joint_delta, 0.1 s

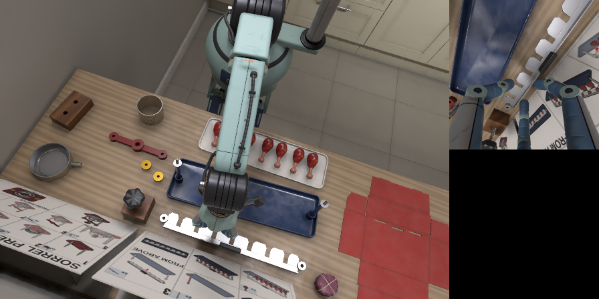R joints -6 45 63 -1 65 8, 617 65 108, -2 0 -100, 100 -3 -2, 40, tips 0 -28 147, 24 14 146, -24 14 147. Torso joints 280. Base. Camera 826 71 910, -46 -5 -89, -27 96 9

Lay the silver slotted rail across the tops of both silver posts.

R475576397500522528499i500500500m500500500 B500500500
